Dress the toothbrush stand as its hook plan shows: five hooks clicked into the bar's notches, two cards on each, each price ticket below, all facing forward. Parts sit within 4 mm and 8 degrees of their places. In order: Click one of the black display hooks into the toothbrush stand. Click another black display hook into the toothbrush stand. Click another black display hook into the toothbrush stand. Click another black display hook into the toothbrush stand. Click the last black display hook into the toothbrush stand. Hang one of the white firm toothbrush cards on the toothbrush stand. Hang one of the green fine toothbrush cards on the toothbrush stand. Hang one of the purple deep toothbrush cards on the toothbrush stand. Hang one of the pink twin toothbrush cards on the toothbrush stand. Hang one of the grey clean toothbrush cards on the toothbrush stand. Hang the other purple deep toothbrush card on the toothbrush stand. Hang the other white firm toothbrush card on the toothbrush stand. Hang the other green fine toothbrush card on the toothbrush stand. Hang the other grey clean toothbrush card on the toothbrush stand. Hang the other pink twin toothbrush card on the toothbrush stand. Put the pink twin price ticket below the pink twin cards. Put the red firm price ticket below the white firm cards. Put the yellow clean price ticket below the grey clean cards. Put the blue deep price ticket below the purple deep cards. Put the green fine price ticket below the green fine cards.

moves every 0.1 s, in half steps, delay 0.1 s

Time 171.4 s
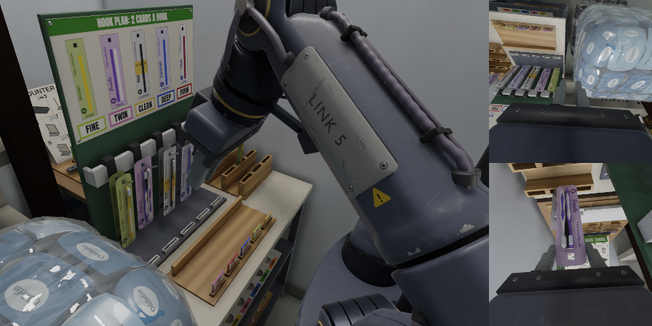C532 R476604510445577533450501413057e556552431 L488561333465592520450500414017e544544261

R506500402e519458428
R552502419
R587502432
R599504435
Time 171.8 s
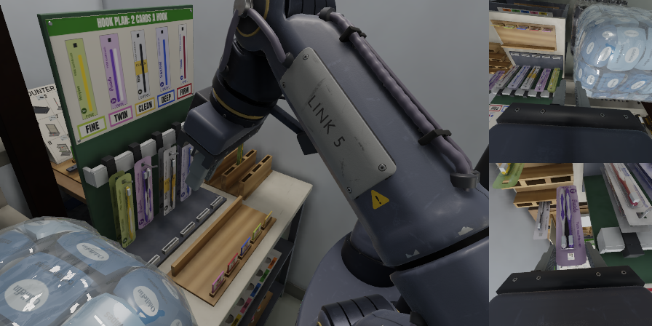C532 R480605491445576533450501414057e561543417 L488561333465592520450500414017e544544261

R593508431
R582510424
R549508412
R499504403e512488435
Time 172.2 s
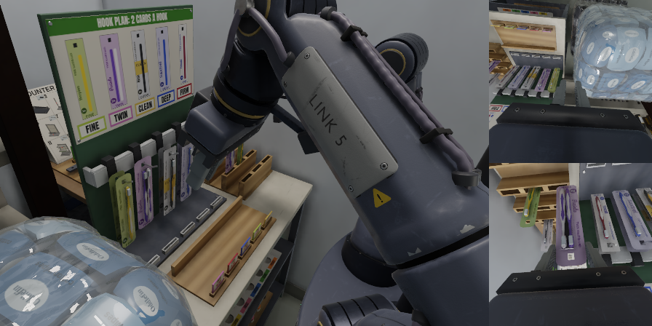C532 R498606476444576533450501413057e581533409 L488561333465592520450500414017e544544261

R460502398
R444502398 L500500498
R442502400
R442502400498500500500
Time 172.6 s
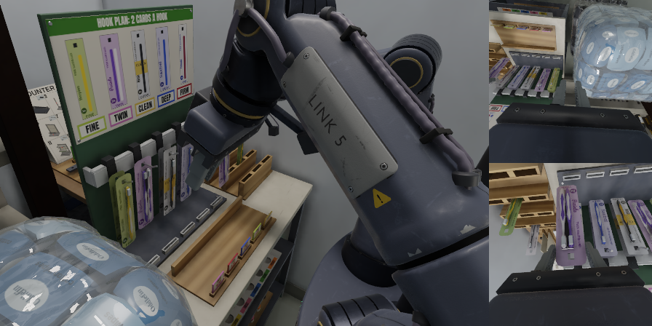C532 R490607456445577533450501413057e581532395 L488561333465592520450500414017e544544261

R442502400
R442502400
R443502402
R443502402e467536426
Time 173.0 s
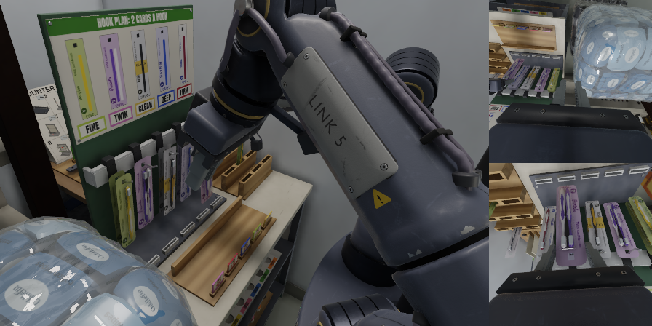C532 R478608435445577532450501414057e574536379 L488561333465592520450500414017e544544261

R443502402498500500500
R443500402
R443500410
R441504422
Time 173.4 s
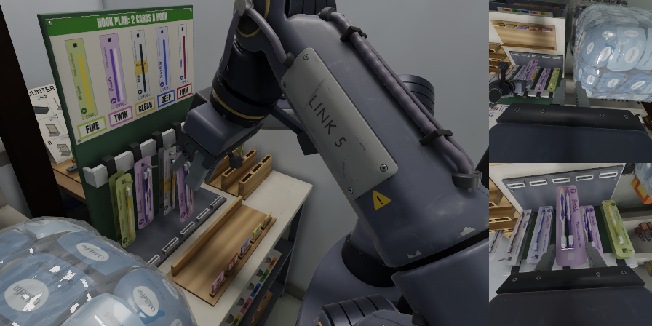C532 R465609414446578532450500414057e567543365 L488561333465592520450500414017e544544261

R445506444
R457506484
R473502509
hold
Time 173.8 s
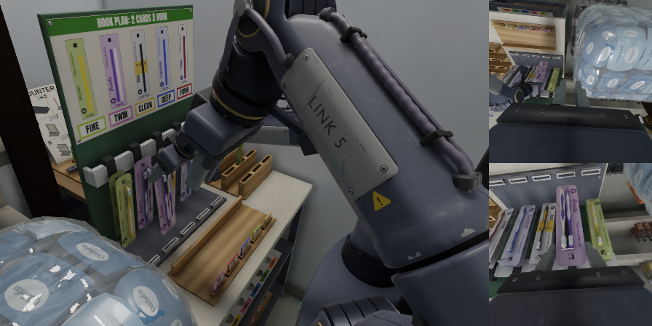C532 R455610405446578532449500414057e560551360 L488562333465592520450500414017e544544261

R500498504
hold
hold
hold
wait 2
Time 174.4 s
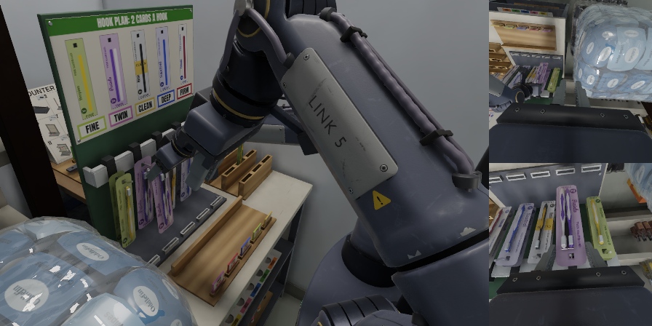C532 R454610406446578532450500414057e558551361 L488561333465592520450500414017e544544261

R504498502
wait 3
R497504506
R489510511
R483512514500500502500
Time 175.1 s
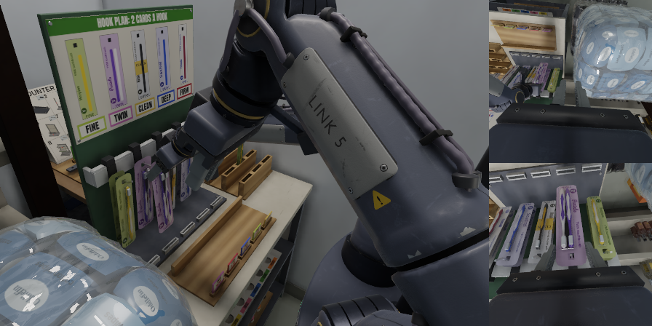C532 R453611407446578532450500414057e558551361 L488561333465592520450500414017e544544261

R481512514
R481512514500500504500
R481510514
R479506514501500506500
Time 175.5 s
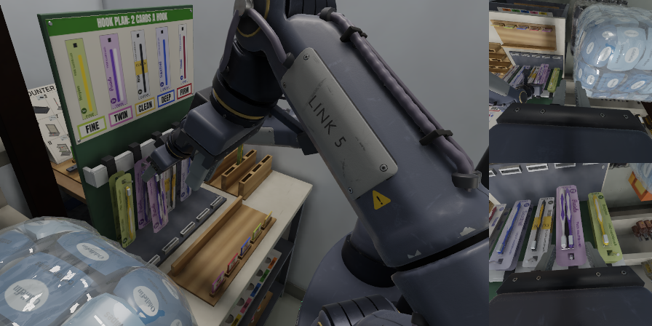C532 R449614409445577532450499414057e553553363 L488561333465592520450500414017e544544261

R479504512501500508500
R487500507
R498498504e496506498
Re498504496
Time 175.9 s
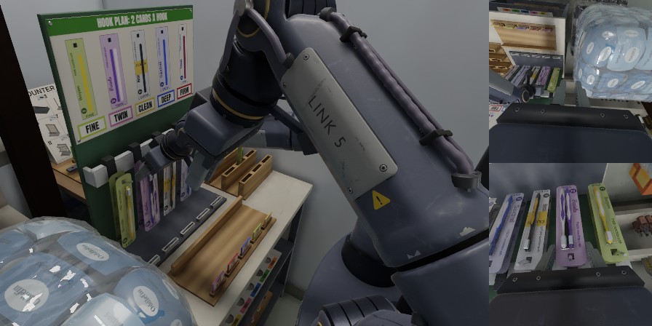C532 R444615412442575532450498414057e550555365 L488561333465592520450500414017e544544261

hold
R504498500500500500514
R504500500500500500512
hold
hold
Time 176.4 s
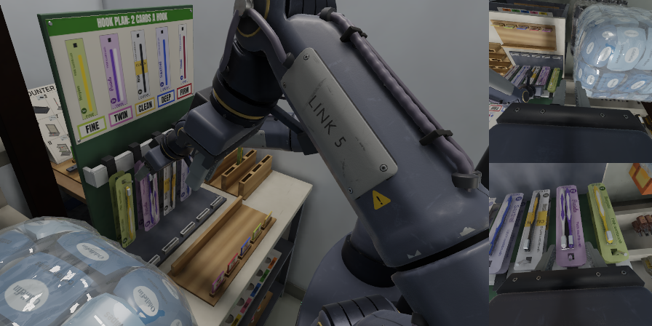C532 R445615412442575532450498414057e550556364 L488561333465592520450500414017e544544261

hold
R502498502
R504496500
R517490494
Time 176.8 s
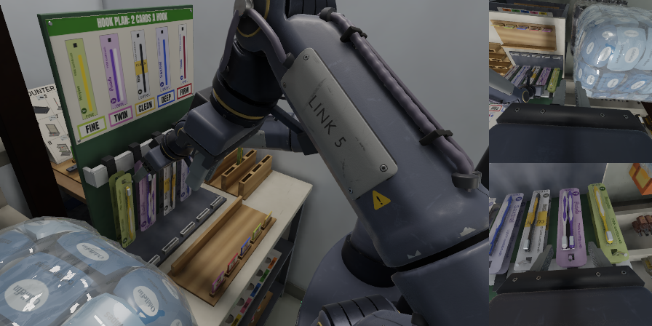C532 R444615412442575532450498414069e550556364 L488561333465592520450500414017e544544261

R534484481
R557480467498500500500
R573486455498500496500
R577516449495500491500
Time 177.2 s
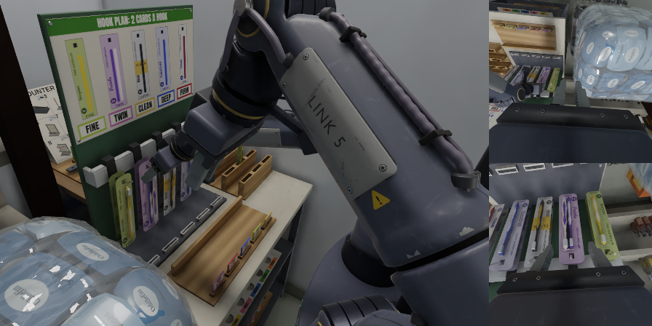C532 R453612407442575531450497413069e557552362 L488561333465592520450500414017e544544261

R578550445493500485492e544494464
R576570441492500481500e534500465
R574572441492500481500e529502469
R574572443490500483500e529502475
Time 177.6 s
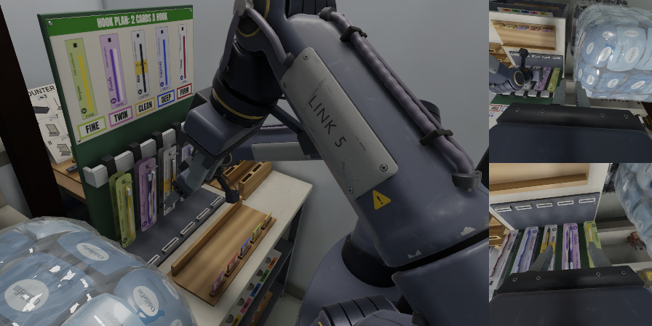C532 R468623395450582528450499413066e567549354 L488561333465592520450500414017e544544261

R576574443490500483500
R576574441490500481500
R574570441492498481500
R574572443490500481500
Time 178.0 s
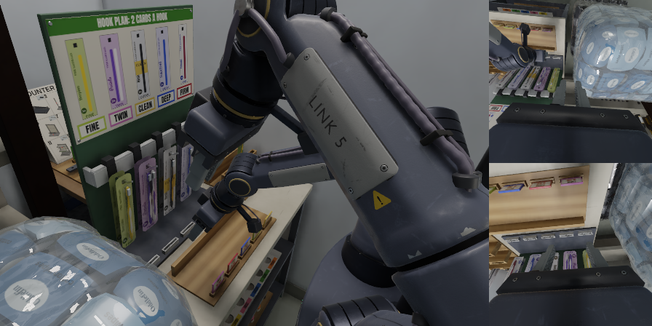C532 R484638383461589522450499413061e573550349 L488561333465592520450500414017e544544261

R572572445490500483500
R559576456491500485500
R541576468495500489500e482522482
R519564486497500494500e471524489
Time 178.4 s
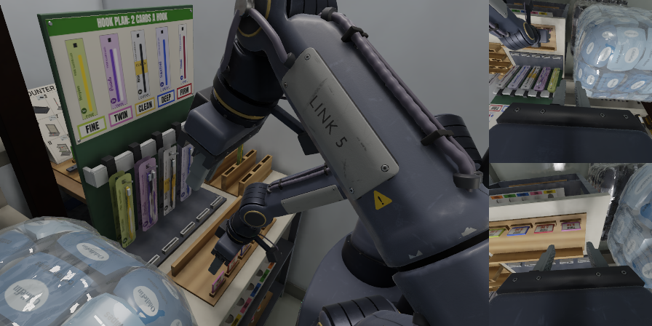C532 R497654373471594516450500413061e575551346 L488561333465592520450500414017e544544261

R500544498
R495524506
hold
hold
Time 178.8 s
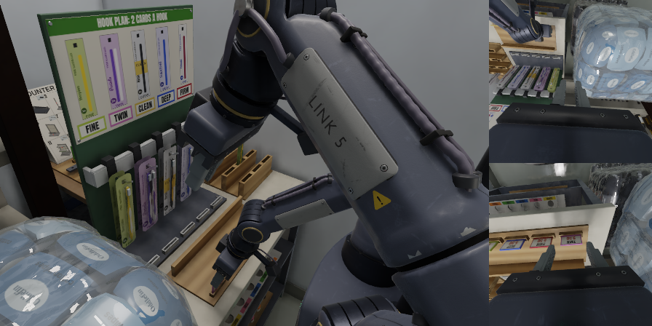C532 R497662372473595516450500413061e569555345 L488561333465592520450500414017e544544261

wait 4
R500498500
hold
hold
hold
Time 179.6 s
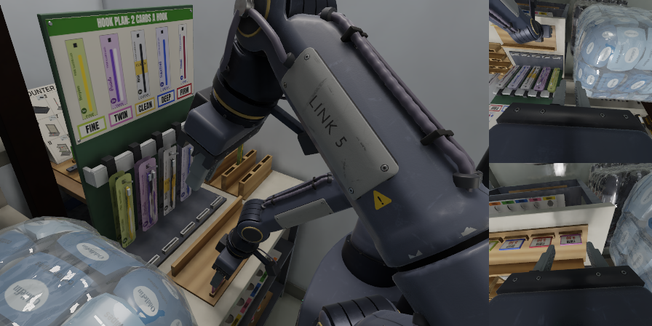C532 R497662372473595515450500413061e569555345 L488561333465592520450500414017e544544261

R491486511502500502504
R478468522503500506500
R460446534505500511500
R449430545507500513500
R439420552507500515500
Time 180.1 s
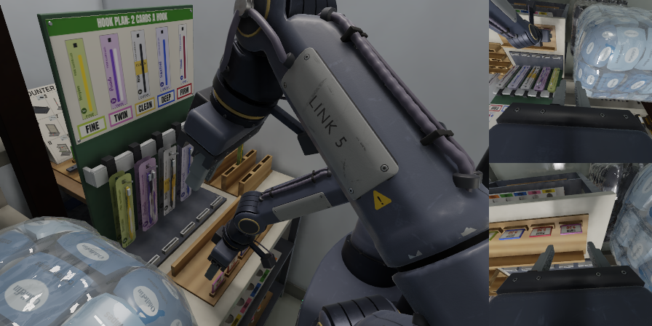C532 R492656376469593517450500413065e570554346 L488561333465592520450500414017e544544261

R436414556508500517500
R436412556508500519500e495492514
R436412554508500519500e491496513
R434412556510500519500e486496519
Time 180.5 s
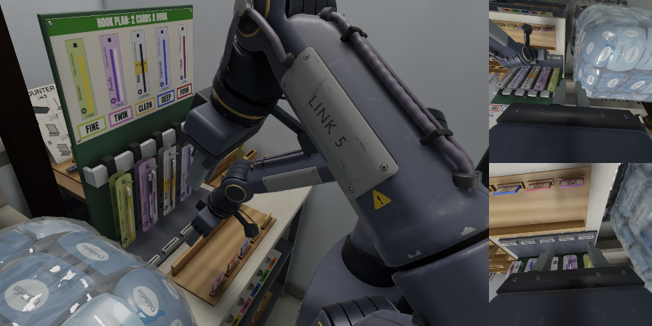C532 R479639386459588522450499413065e569551351 L488561333465592520450500414017e544544261

R436414556508502517500
R438414554508502517500
R438416554508500517500
R443430547507500515500
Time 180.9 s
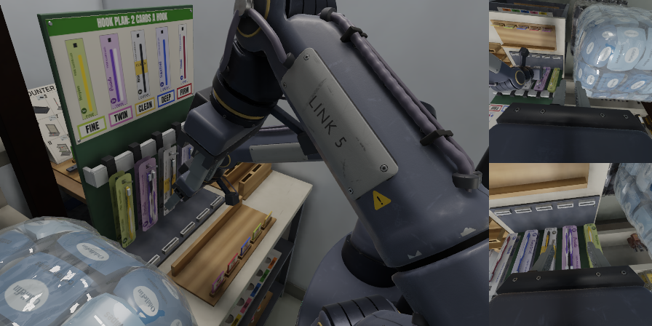C532 R465621398449581528450498414065e565550355 L488561333465592520450500414017e544544261

R450448541505500513500
R457476532503500508500
R461498526
R463512525
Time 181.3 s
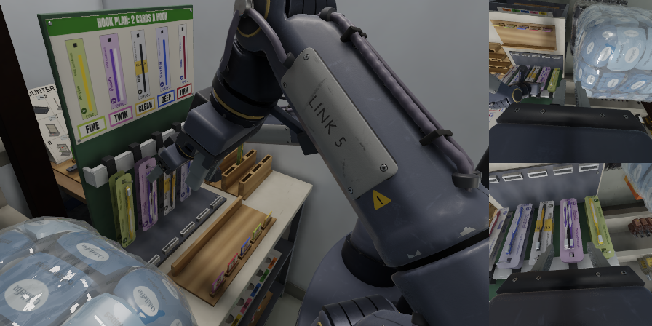C532 R454610406442576531450497413065e559550361 L488561333465592520450500414017e544544261

R466514523
R470514519
R474512516
R485506511
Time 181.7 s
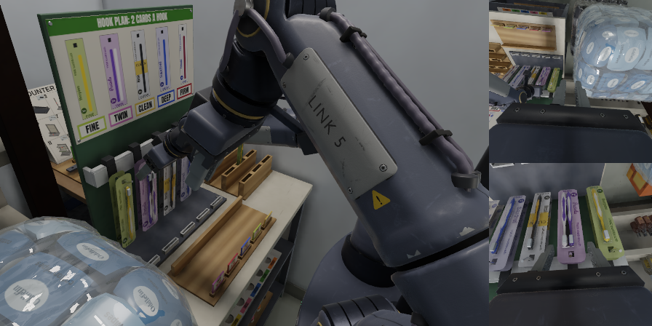C532 R446613411442575531450497413065e552554365 L488561333465592520450500414017e544544261

hold
R502498500
R504498500500500502485
hold
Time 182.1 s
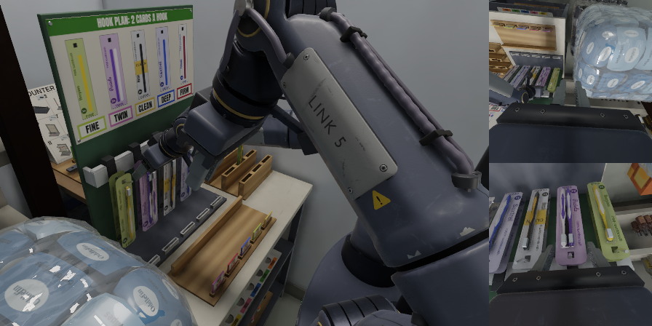C532 R444614412442575531450497413065e550555366 L488561333465592520450500414017e544544261

hold
hold
hold
R504498498502500498500
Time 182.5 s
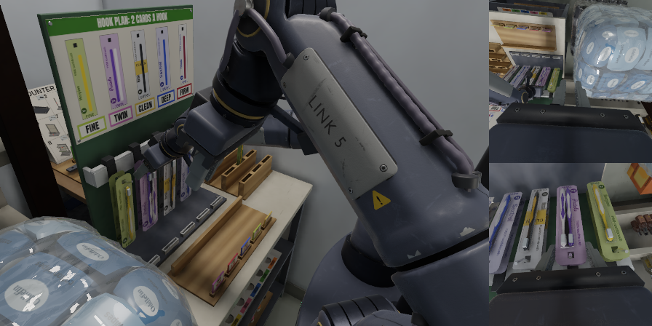C532 R444614412441575531450496413057e550555366 L488561333465592520450500414017e544544261

R506498497
R506496497502500500500
hold
R502498500
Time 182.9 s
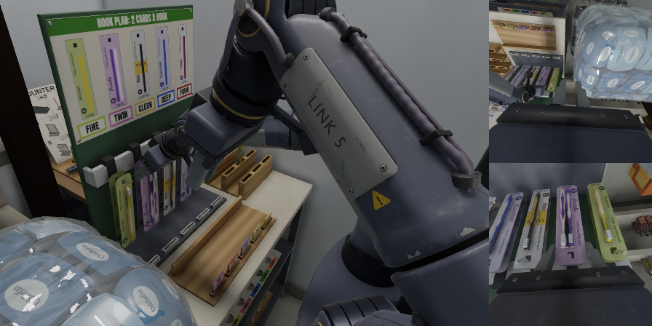C532 R444614411442575532450498413057e550555365 L488561333465592520450500414017e544544261

Re496504496
hold
hold
hold
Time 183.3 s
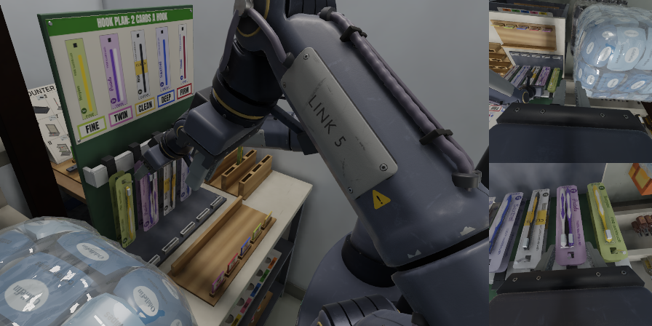C532 R444614411442575532450498413057e550556365 L488561333465592520450500414017e544544261

hold
R504498500
hold
hold
hold
R504498500500500500514
R504498500500500500512
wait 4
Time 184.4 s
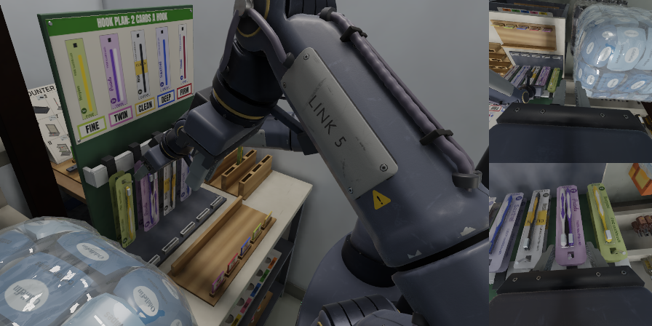C532 R444614411442575532450498413068e550555364 L488561333465592520450500414017e544544261

R510494497
R523486488
R545482476
R566482462498500498500
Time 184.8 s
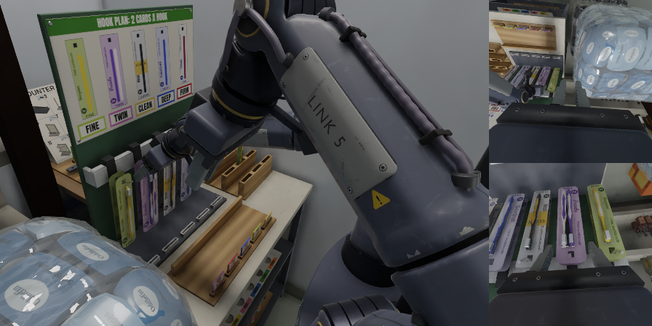C532 R446613410442575532450498413069e552554364 L488562333465592520450500414017e544544261

R579502452497500494500
R580534446493500487500e552488463
R576562443492500483492e538500464
R576574443492500481500
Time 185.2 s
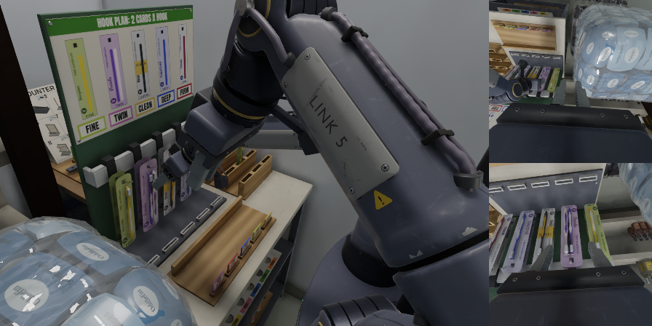C532 R461614401445578530450498413069e564549357 L488561333465592520450500414017e544544261

R576574443492500483500
R576574443490500483500
R574572443490500481500
R574572443492500481500
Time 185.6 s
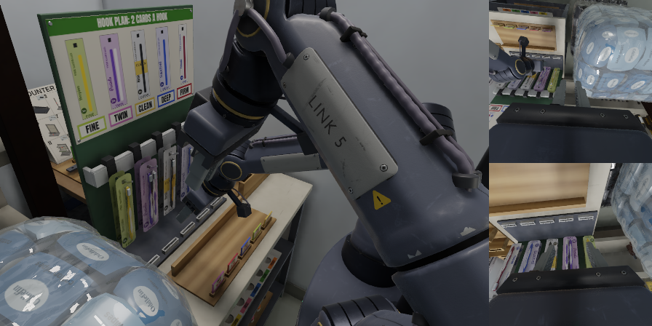C532 R476630389455586524450499413061e571549351 L488561333465592520450500414017e544544261

R576574441492500481500
R576574441490500483500e516510477
R565576450489500485500
R550578463493500487500
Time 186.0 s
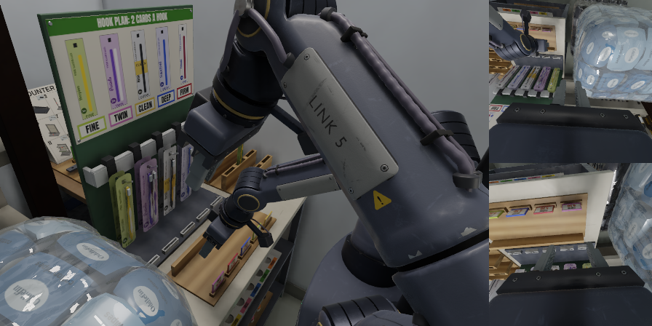C532 R491646377467592519450500413061e575551347 L488561333465592520450500414017e544544261

R528570479495500489500
R509554495
R498534502
R498514504
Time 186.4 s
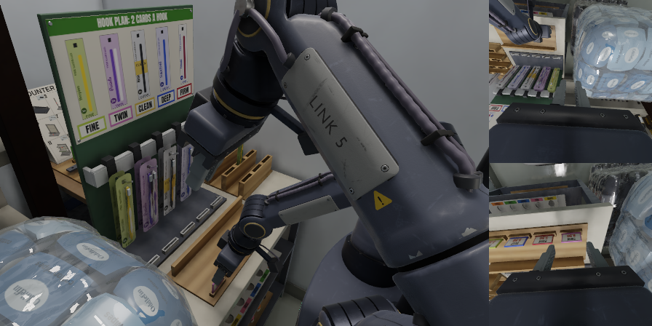C532 R498660372473595516450500413061e571554345 L488561333465592520450500414017e544544261

hold
R500498502
hold
hold
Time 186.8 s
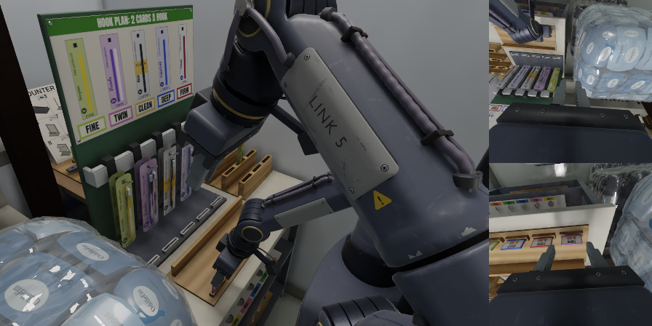C532 R497662372473595516450500413061e569555345 L488561333465592520450500414017e544544261

hold
R498510502
R494522503
R489532505
R489536505
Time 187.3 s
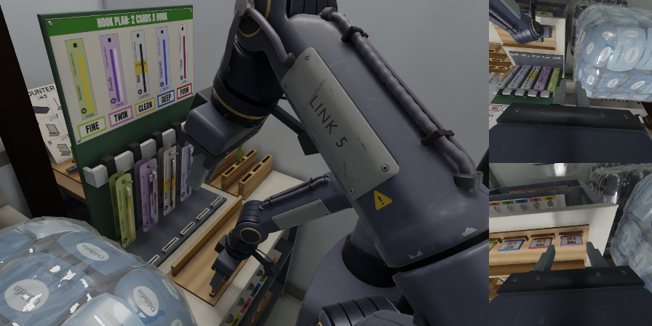C532 R496664372473595516450500413061e567556345 L488561333465592520450500414017e544544261

R491532505
R494526503
hold
R500504500
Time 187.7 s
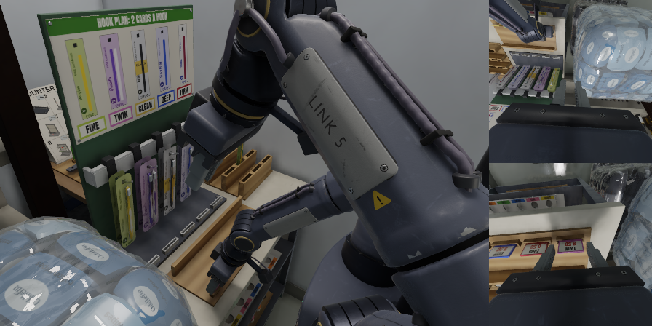C532 R494671373473595516450500413061e562559346 L488561333465592520450500414017e544544261

hold
R502500502498500500481
hold
R502498502500500500500
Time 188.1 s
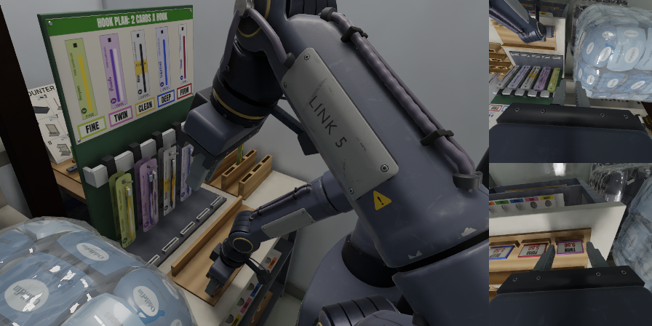C532 R494672373473595515450500413061e561560346 L488561333465592520450500414017e544544261

hold
hold
hold
R502488500
R502470500
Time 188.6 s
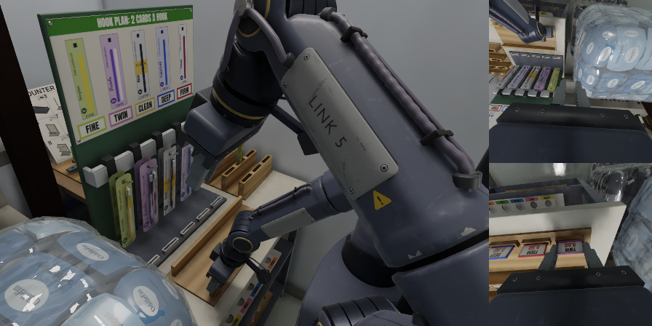C532 R494672373473595515450500413049e561560347 L488561333465592520450500414017e544544261

R497448506e526482499
R486426515e528476505
R467428531e504480519
R440454554e464496535
